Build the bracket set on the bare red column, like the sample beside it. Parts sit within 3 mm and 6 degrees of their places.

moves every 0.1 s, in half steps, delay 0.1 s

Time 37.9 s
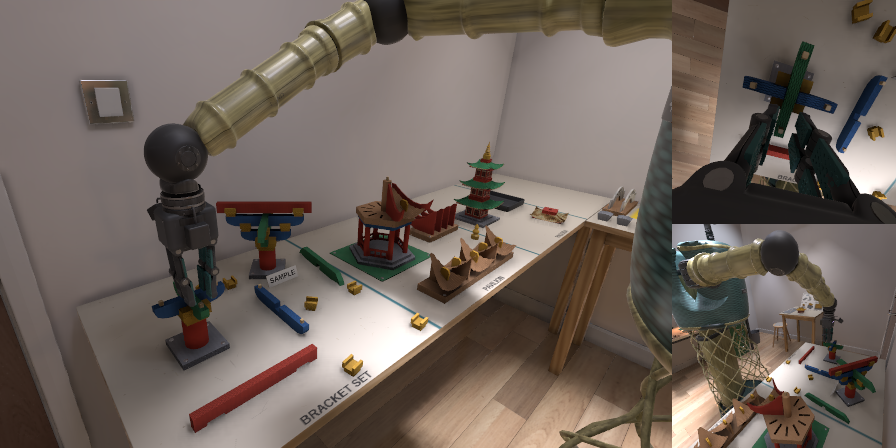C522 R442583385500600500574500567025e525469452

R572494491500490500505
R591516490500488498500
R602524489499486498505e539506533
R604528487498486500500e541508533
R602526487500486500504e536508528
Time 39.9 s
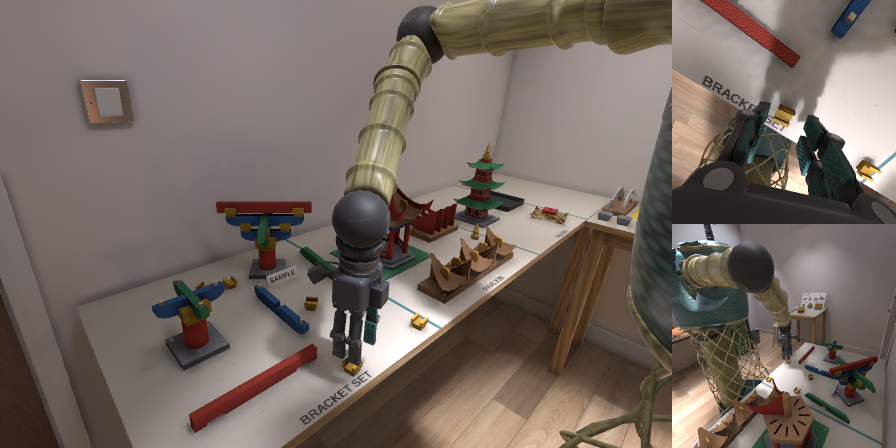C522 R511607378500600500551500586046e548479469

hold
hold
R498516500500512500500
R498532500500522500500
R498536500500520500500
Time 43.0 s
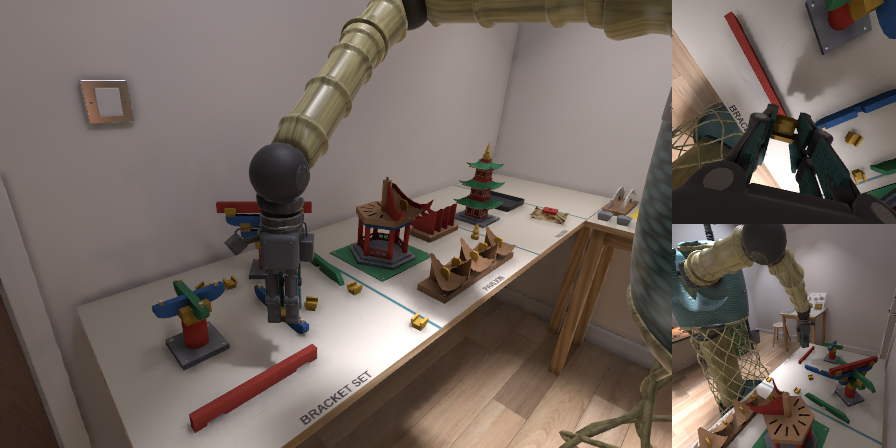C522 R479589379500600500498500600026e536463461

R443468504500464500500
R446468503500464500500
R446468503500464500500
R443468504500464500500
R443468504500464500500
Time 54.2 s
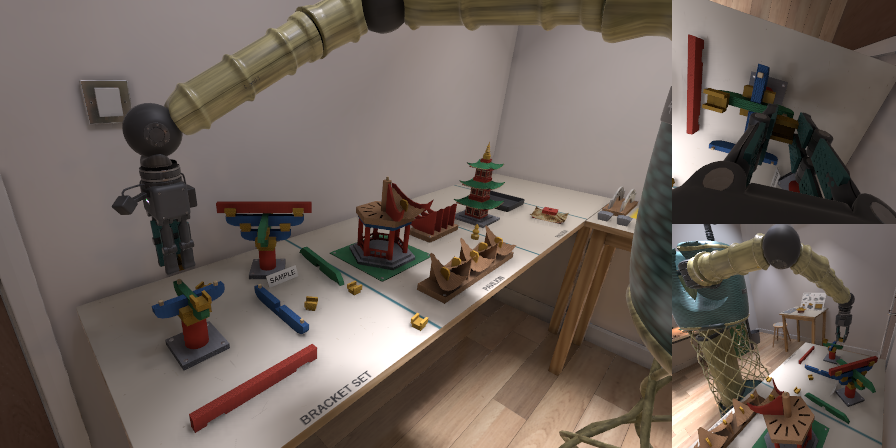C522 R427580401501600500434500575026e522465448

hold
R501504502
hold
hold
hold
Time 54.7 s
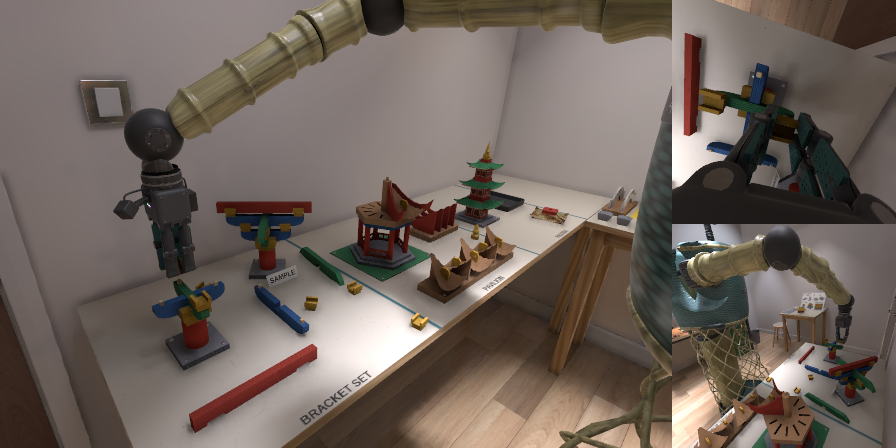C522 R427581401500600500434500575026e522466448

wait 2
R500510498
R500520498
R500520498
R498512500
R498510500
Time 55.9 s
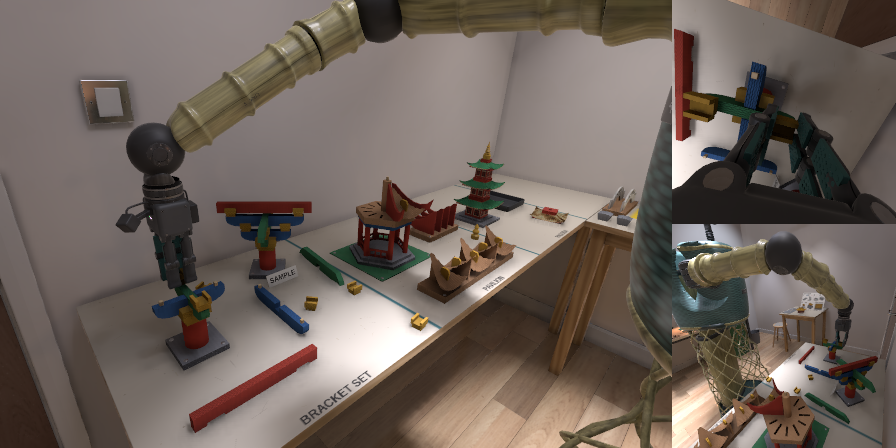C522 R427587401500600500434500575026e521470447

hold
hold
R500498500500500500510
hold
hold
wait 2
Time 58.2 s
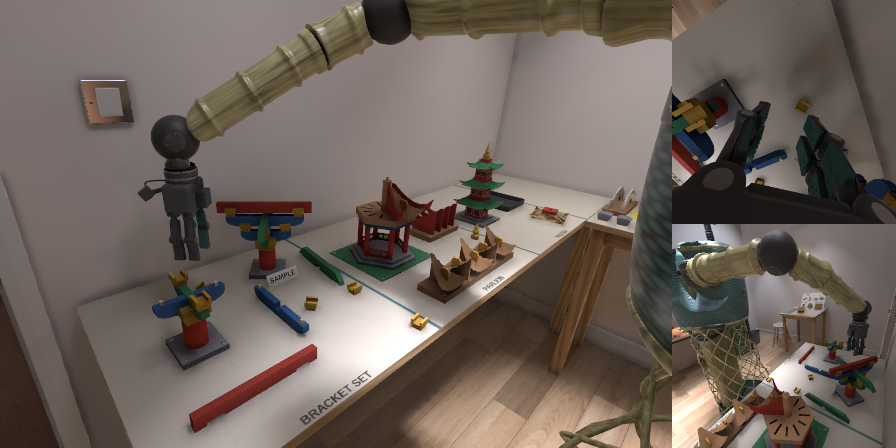C522 R424588429500600500508500600047e527470453

R496548547500532500500
R497554534501522502500
R499554518501510502500
R499544506
R500532500
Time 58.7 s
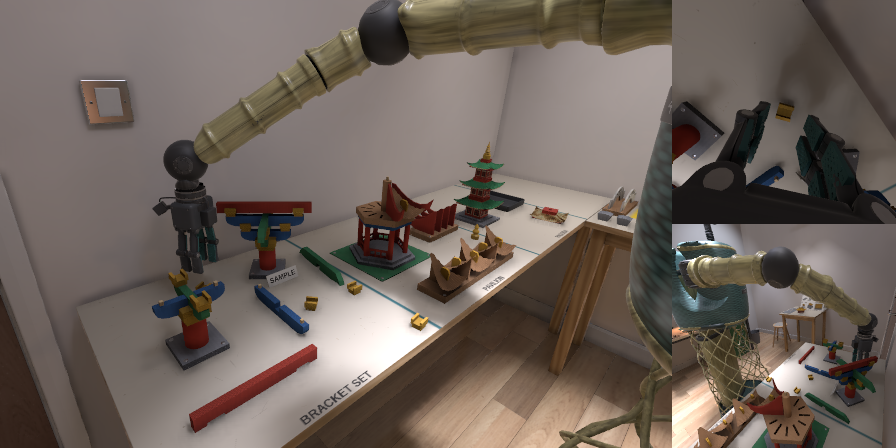C522 R424602439500600500529500596047e526479452

R500520500
R502514500500500500500
R500506500
hold
hold
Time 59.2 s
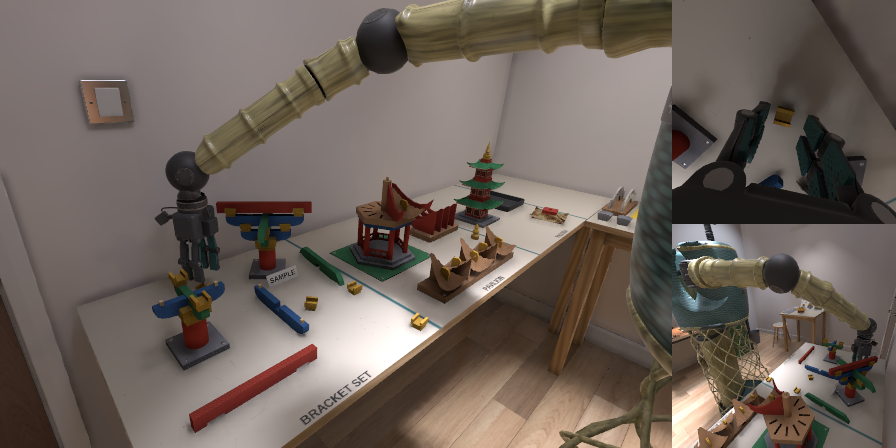C522 R424606439500600500529500596047e525484450

hold
R500500500
hold
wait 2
R500516498
R502534499
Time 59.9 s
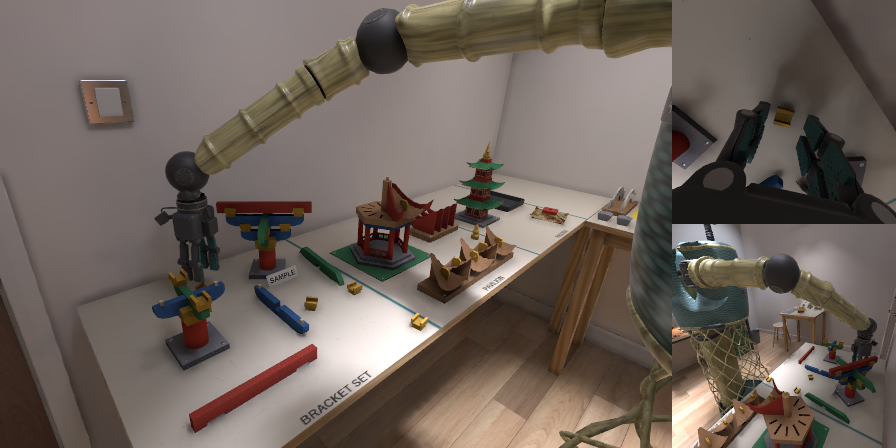C522 R423606439500600500529500596047e525484450

R502542499
R500538498
R500528498
R502520499
hold
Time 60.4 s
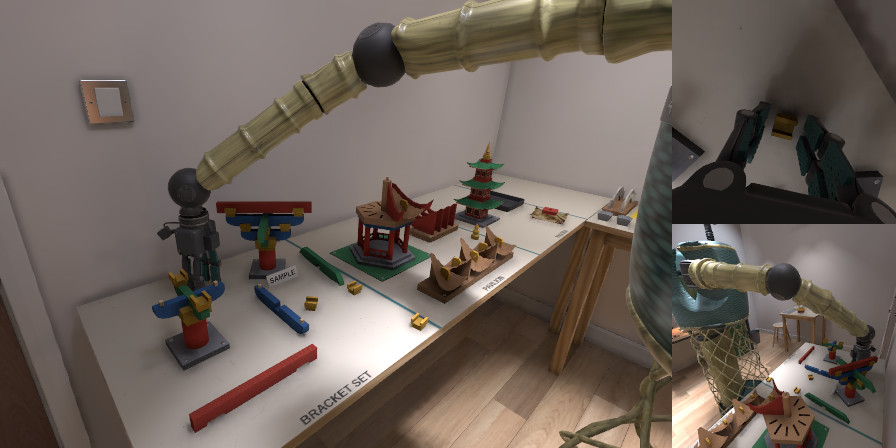C522 R424616439500600500529500596047e523490448

R500502500
R500500500500498500476
hold
hold
hold
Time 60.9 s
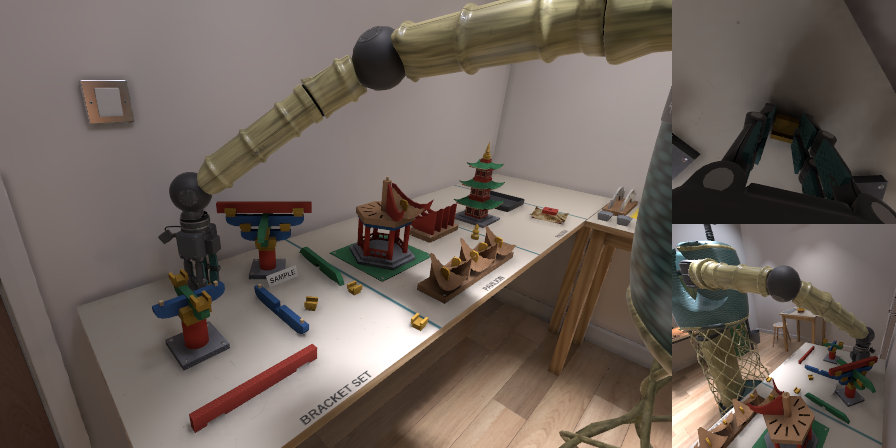C522 R424617439500600500528500596026e523491448

hold
hold
R500476498500502500500
R502450492500504500500
R512428478500510500500
R523422458500516498500
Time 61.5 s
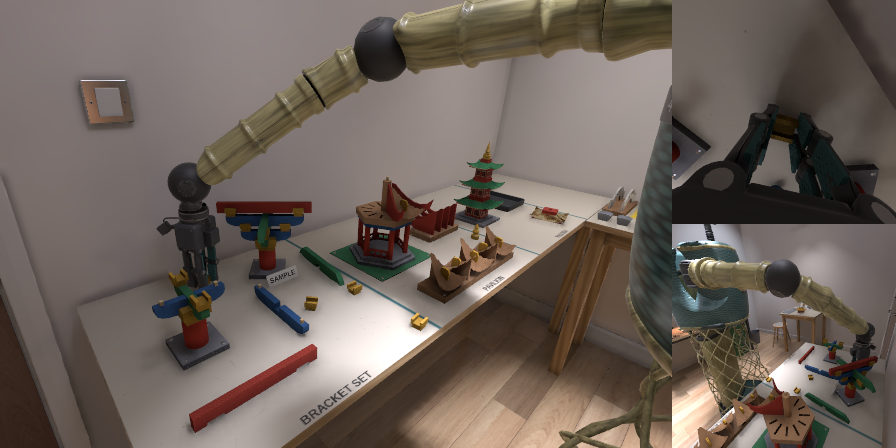C522 R424610438500600500530500595026e524487449

R529420443500524498500
R535426435500528498500
R538432431500530498500
R538432429500530498500
R537432429498530500500
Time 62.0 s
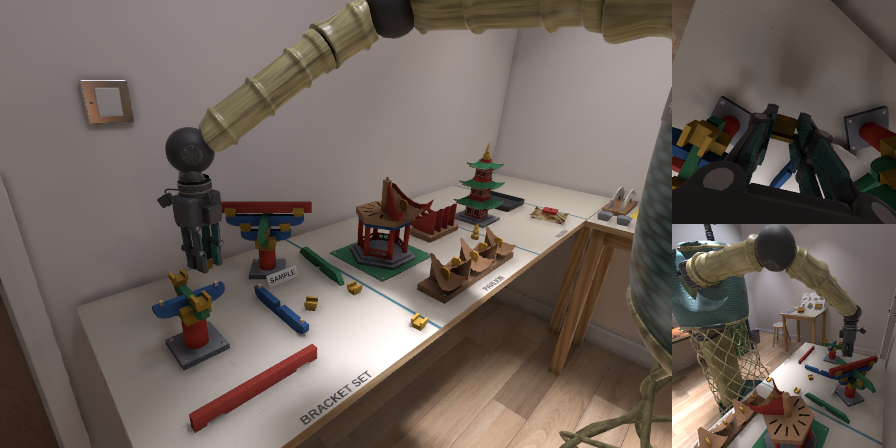C522 R433590421499600501553500585026e528467454

R537432429498532500500
R536436431499530498500
R533446434500524498500
R525482451500516498500
R519518468499510498500
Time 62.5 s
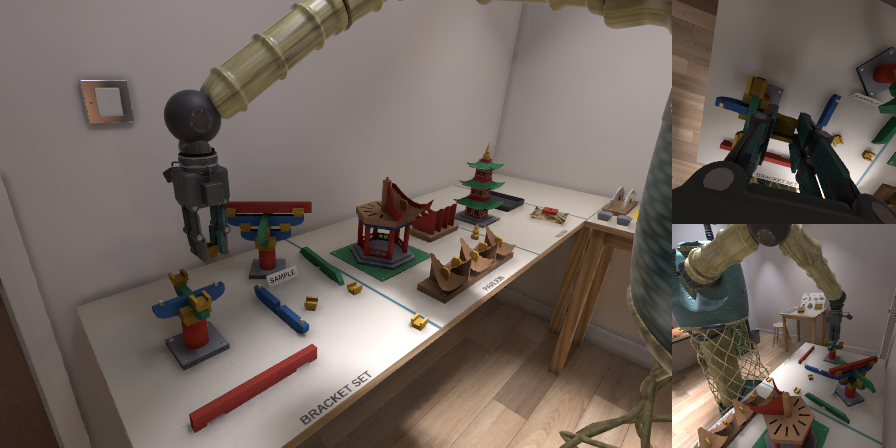C522 R443573403499600501573500569026e530450454

R510536484
R501532494500502500500
R501522496
R501512496
R500506498
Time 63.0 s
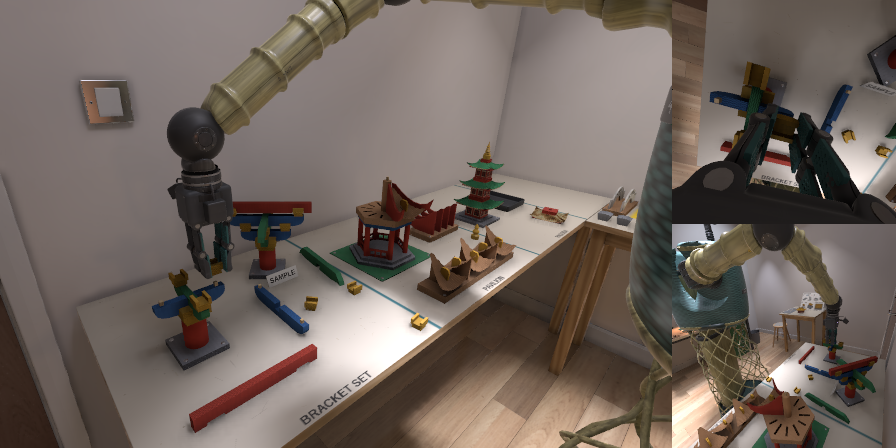C522 R445581400500600500575500566026e528453452

hold
hold
R500500500
hold
hold
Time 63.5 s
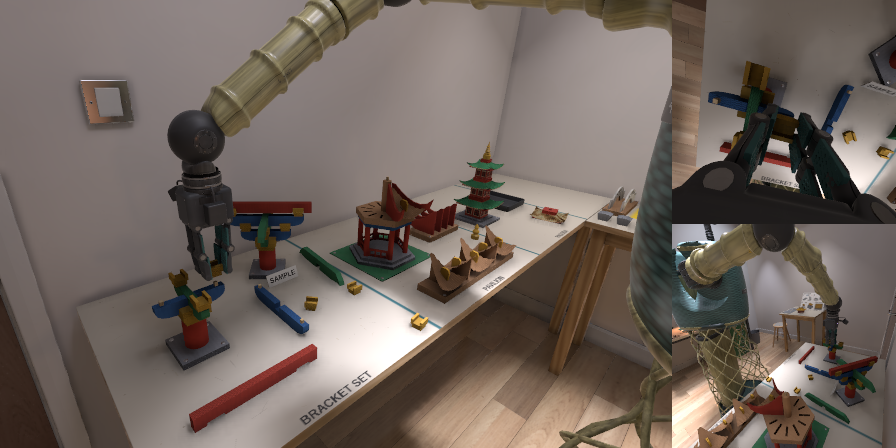C522 R445581400500600500575500566026e528453452

hold
R500508498
R500518498500498500500
R500518498
R498512500
R500510500
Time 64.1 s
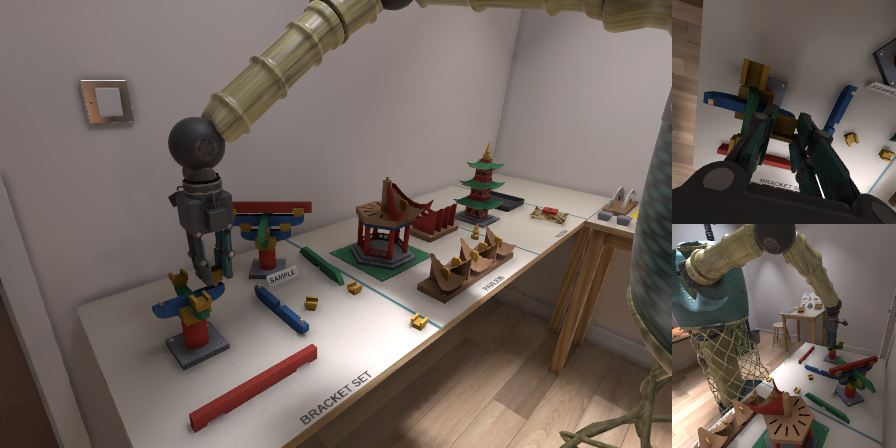C522 R445584400500600500574500567026e527455451

R500510498
R500508498
R500506498500502500500
hold
hold
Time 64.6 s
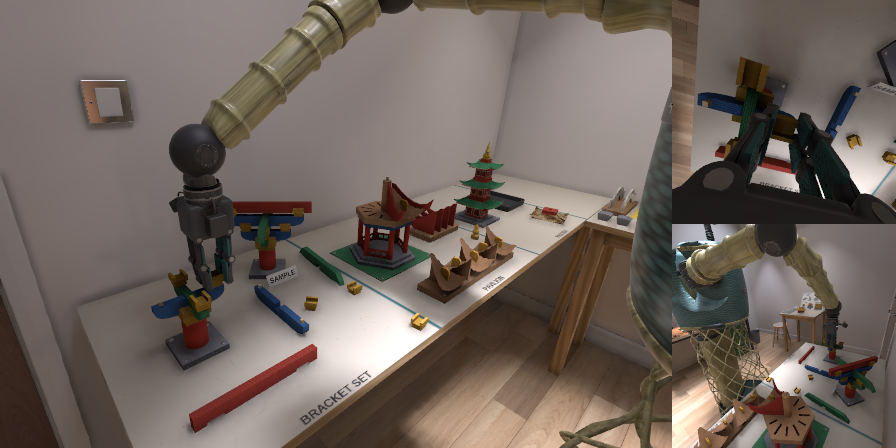C522 R445587400500600500575500566026e526457451

hold
R500498500500500500510
hold
hold
hold
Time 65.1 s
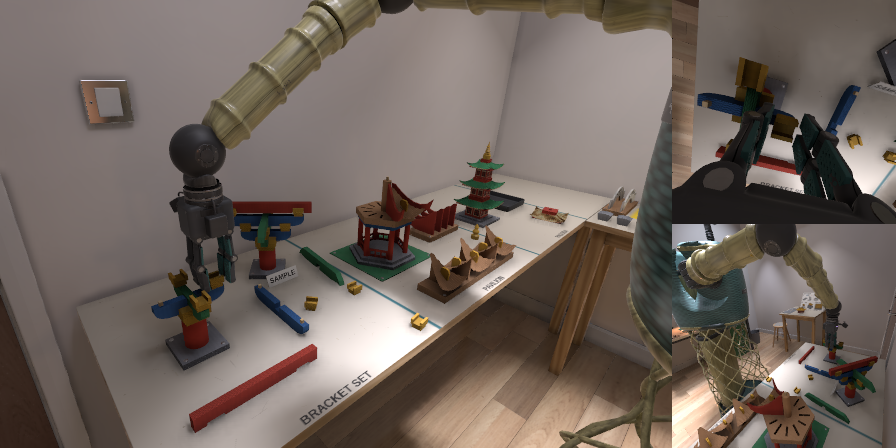C522 R445587400500600500575500566037e526457451

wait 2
R500476498
R504454501
R515446508
R527456515500500500503
R548480529
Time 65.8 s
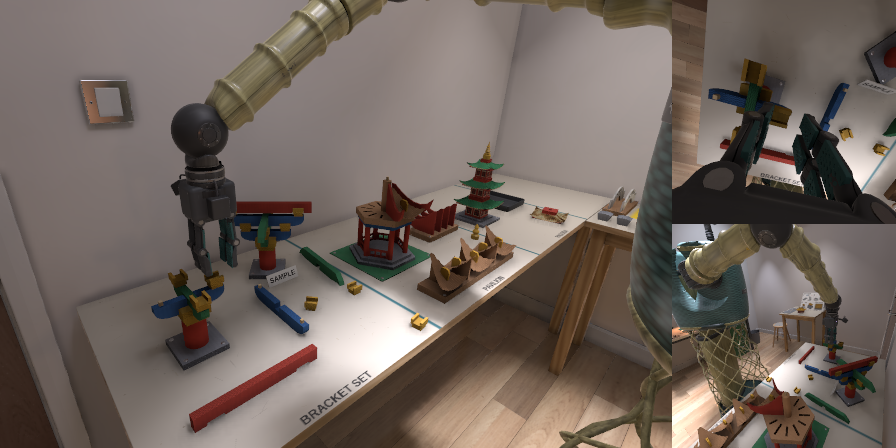C522 R447578401500600500575500566037e529451453

R567502544500500500504
R582518552500502500500
R586522553e570504551
R588526553
R586526553500500498504
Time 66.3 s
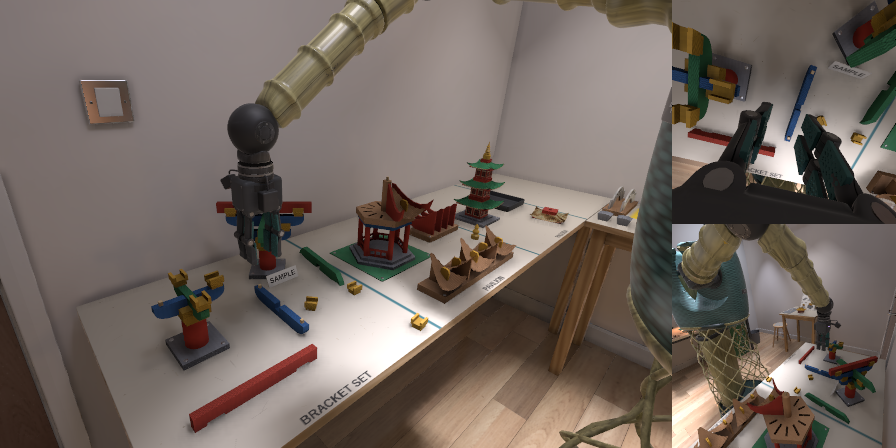C522 R467580414499600500576501565041e545448465

R588524553500502498500
R586522553
R586524553
R588526551
R586526551500502500500
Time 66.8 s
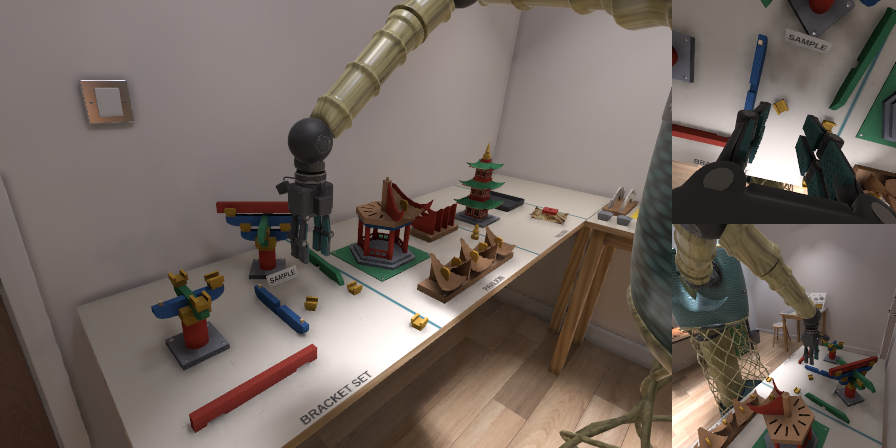C522 R491587429500600500576500565045e566450476

R584524552500502500503
R578530549e580522526
R568536540
R547546526
R523550514
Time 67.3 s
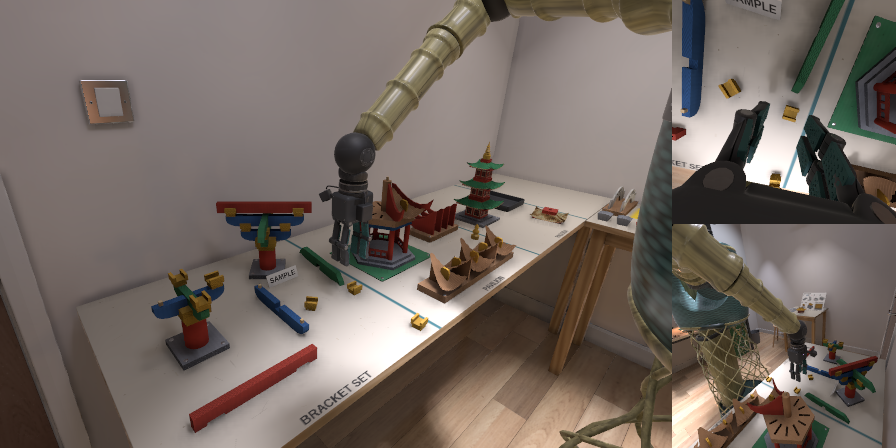C522 R512596442499600500577501564048e588455484

R509544506
R502534500
R500520500
R500512498
R500506498
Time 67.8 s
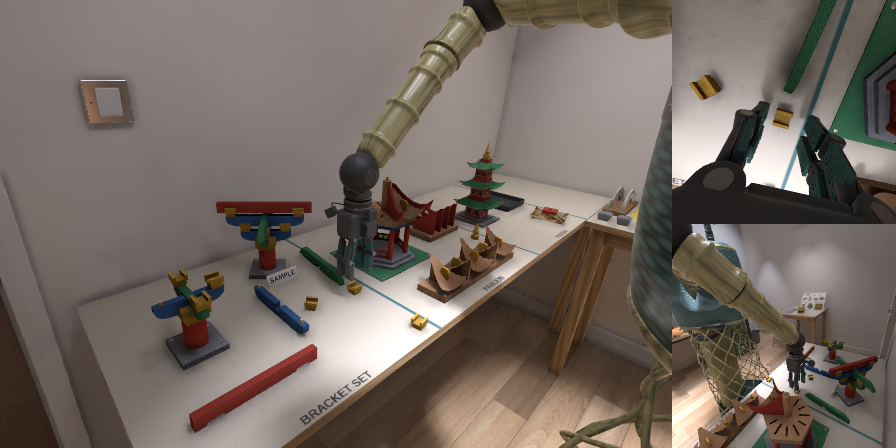C522 R514606444500600500577500564048e586460484

hold
R499500498
hold
hold
R502498500
hold
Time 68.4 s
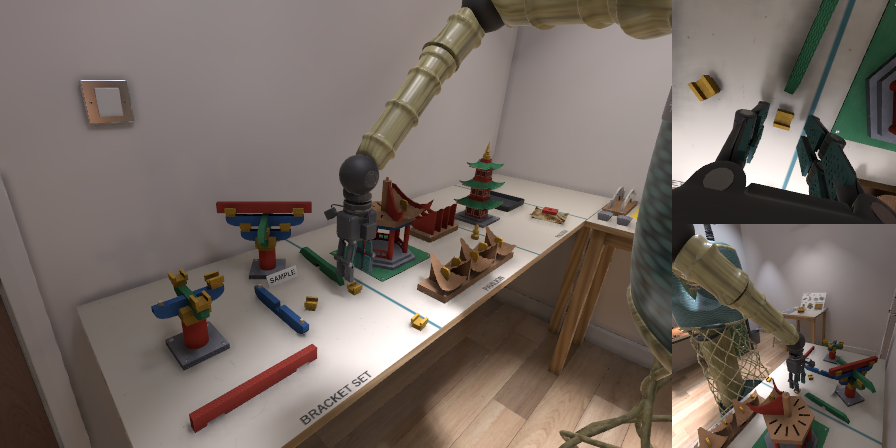C522 R514607443500600500577500564048e585460484

hold
R501518494500502500500
R504534493
R503538495
R500534498500502500500
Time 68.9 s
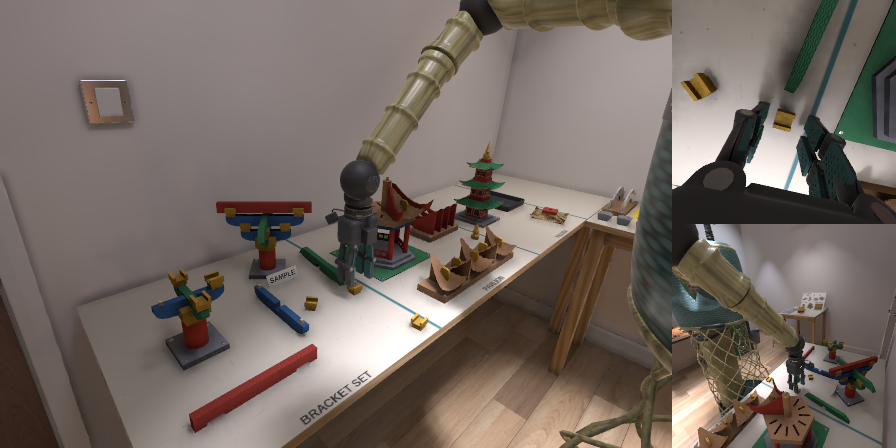C522 R515610443500600500577500564048e583462484

R500528498
R500518498
hold
R500500500
R500500500500500500474
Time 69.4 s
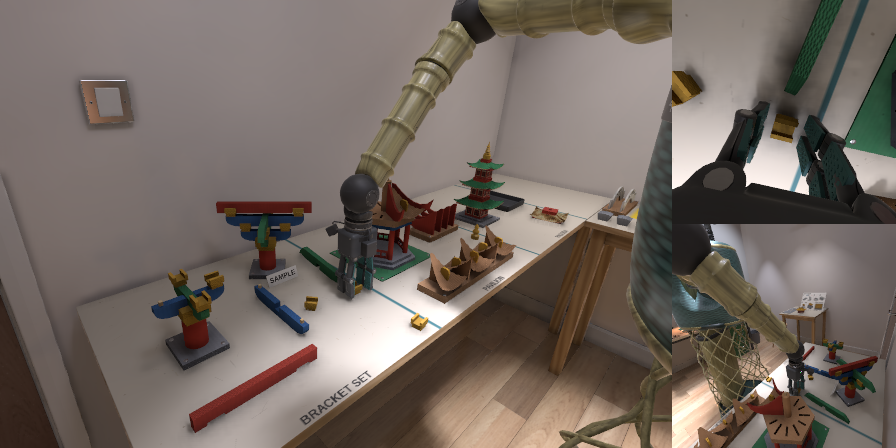C522 R515617442500600500578500563048e580466483

hold
hold
hold
R500498498
hold
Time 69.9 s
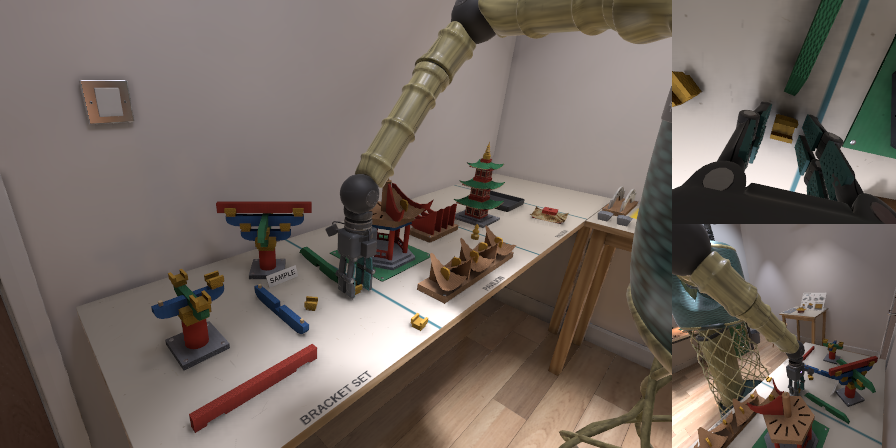C522 R515617442500600500578500563034e580466483

hold
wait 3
R498474500
R497448497
R488432489
R474428479
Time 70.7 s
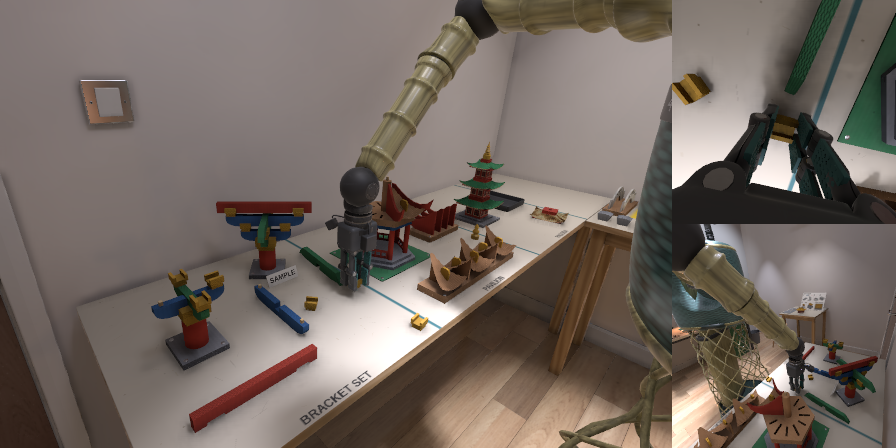C522 R515611442500600500578500563026e583463484

R449438466500498498500e470470488
R427454453e441478481
R417462444e426484475
R413464443
R415466444500498500500
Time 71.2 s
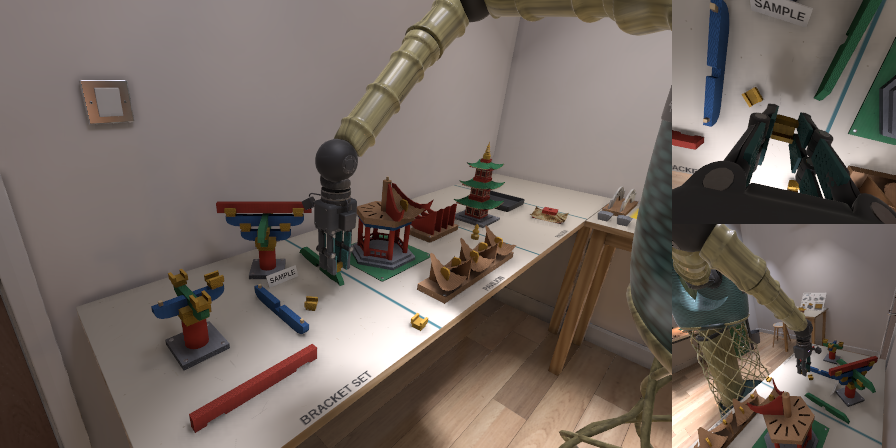C522 R500596432500600500577500564026e573455480

R415464444
R415466444
R413466443500498502500
R414464441
R415464444
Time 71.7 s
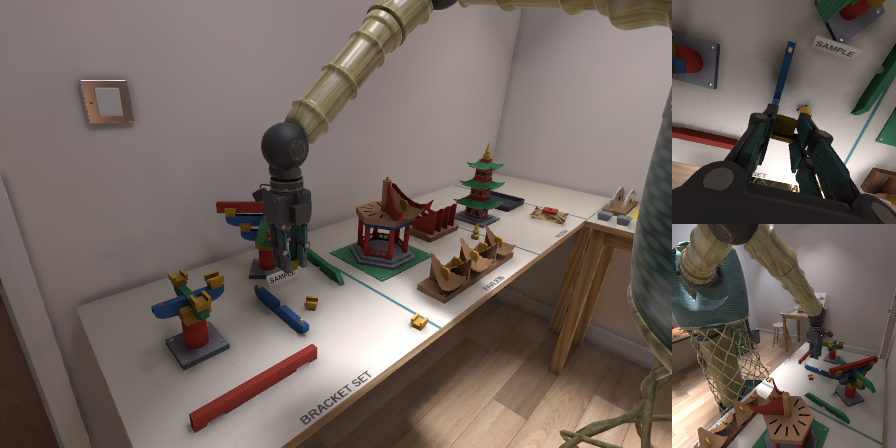C522 R476587416501600500576499565026e551451469

R413466443
R415468444
R417468444500498500500
R415470444
R415474444500498502500
